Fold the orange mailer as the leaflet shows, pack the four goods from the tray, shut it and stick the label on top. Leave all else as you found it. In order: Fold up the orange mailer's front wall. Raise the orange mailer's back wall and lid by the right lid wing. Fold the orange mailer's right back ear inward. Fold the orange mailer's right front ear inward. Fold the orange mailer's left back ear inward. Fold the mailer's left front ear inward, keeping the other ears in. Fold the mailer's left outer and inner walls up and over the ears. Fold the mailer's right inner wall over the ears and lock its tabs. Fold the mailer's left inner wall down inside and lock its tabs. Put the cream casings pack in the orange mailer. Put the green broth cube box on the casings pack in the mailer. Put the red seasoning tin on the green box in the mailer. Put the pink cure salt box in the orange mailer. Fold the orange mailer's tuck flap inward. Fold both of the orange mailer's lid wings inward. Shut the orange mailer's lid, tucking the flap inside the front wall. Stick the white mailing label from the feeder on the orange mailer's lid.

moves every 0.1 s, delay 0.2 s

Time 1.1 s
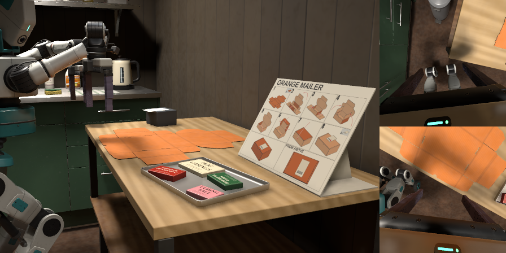C511 R417552583500600500568500427128e398494655 L360562716500600500569500427128e303499766

hold
R500497500 L500497500
R500491500e500491500 L500491500e500491500
R500483500e500482500 L500483500e500482500
R500477500e500478500 L500476500e500477500
R500475500e500477499 L500475500e500477499
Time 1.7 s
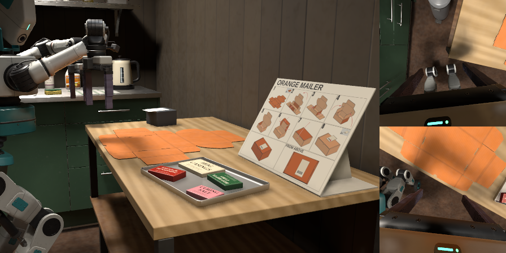C511 R417547583500600500568500427128e397490655 L360557716500600500569500427128e303495765

R500475500e499477499 L500476500e500478499
R500479500e500479500 L500479500e500480500
R500480500e500480500 L500480500e500480500
R500483500e501481500 L500483500e500481500
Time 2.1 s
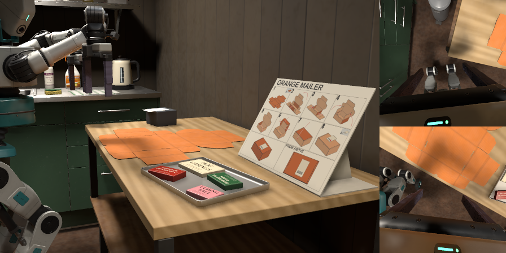C511 R417537583500600500568500427128e397480655 L360547716500600500569500427128e303485765

R500489500e501485501 L500489500e501485501
R500497500
hold
hold
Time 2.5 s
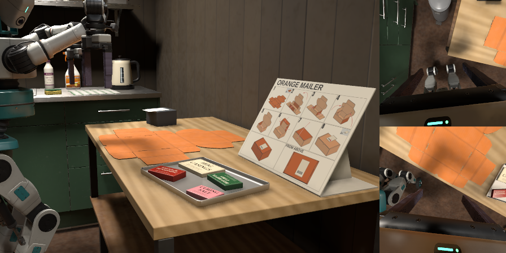C511 R417532583500600500568500427128e398474655 L360542716500600500569500427128e303479766

hold
hold
L500500500 B500500502
B500500507
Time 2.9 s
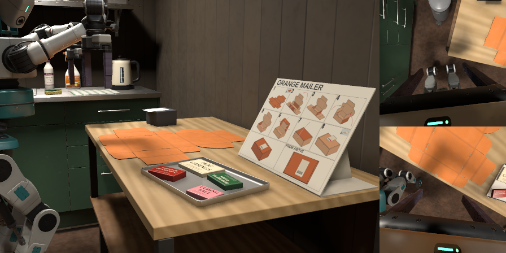C511 R417532583500600500568500427128e398474655 L360542716500600500569500427128e303479766

B500500515
B500500524
B500500532
R500500501 B500500539
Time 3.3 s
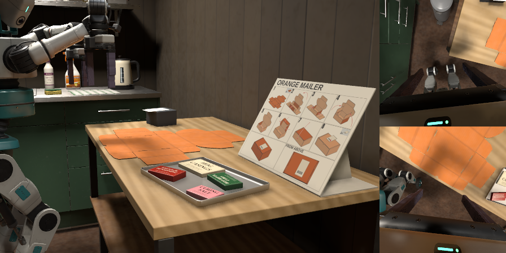C511 R420532589500600500571500430128e398474660 L358542720500600500572500430128e299479766

B500500546
L499500501 B500500553
R500499501 B500500559
B500500564
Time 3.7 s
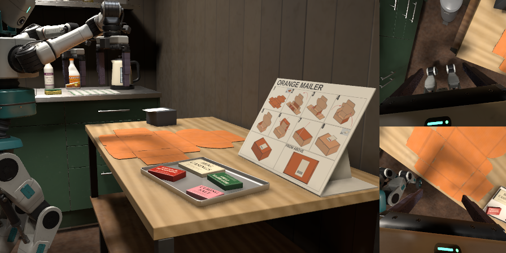C511 R429532609500600500580500440128e397475676 L349542729500600500580500441128e285479768

B500500569
R500500500 B500500573
B500500577
B500500579
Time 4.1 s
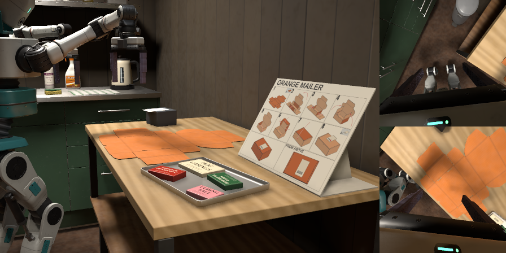C511 R438532641500600500591500458128e392475700 L334542742500600500591500459128e263479766

R500500501 B500500581
B500500582
B500500583
B500500582
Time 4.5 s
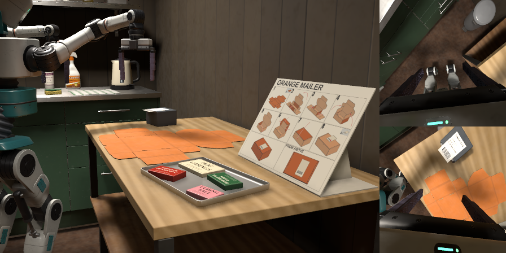C511 R439532679500600500598500482128e380475725 L314542752500600500598500482128e239479758

B500500580
B500500578
B500500575
B500500571
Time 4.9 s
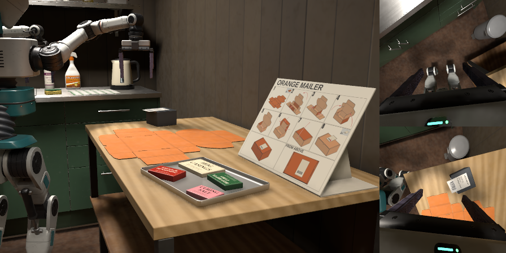C511 R430532717500600500600500506128e362475747 L291542757500600500600500507128e217479744

B500500567
R501500499 B500500562
B500500556
B500500549
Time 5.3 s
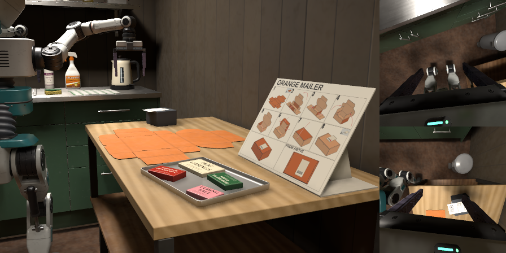C511 R416532746500600500596500527128e344475762 L272542757501600500596500527128e202479729

B500500542
B500500535
R500500499 L501500500 B500500528
R501500499 B500500520
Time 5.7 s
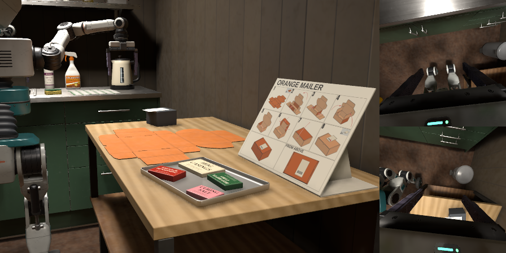C511 R404532763500600500592500539128e330475769 L260542755501600500592500540128e194479718

B500500511
R501500499 B499500504
B494500500
B486500500
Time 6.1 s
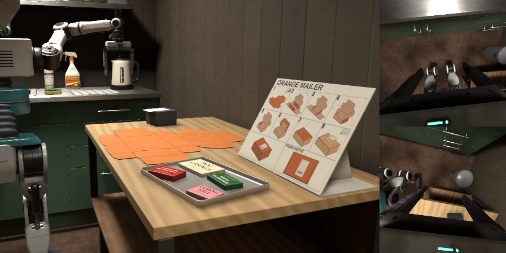C511 R401532767500600500590500543128e326474771 L257542754500600500590500543128e192479714

L501499499 B476500500
L501499499 B467500500
B459500500
B452500500
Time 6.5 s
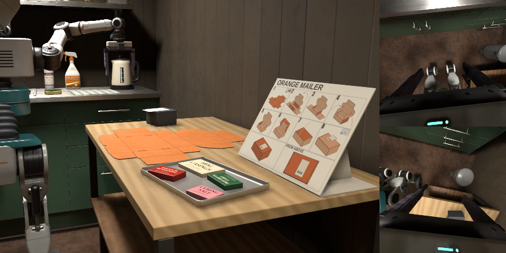C511 R405532759500600500590500543128e330474762 L261542745500600500590500543128e197479706

B446500500
B441500501
B437500501
B434500500
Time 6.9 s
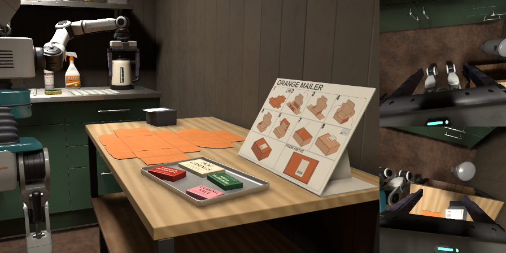C511 R415532738500600500590500543128e340474741 L271542724500600500590500543128e207479685

B432500500
B431500500
B431500500
B433500500
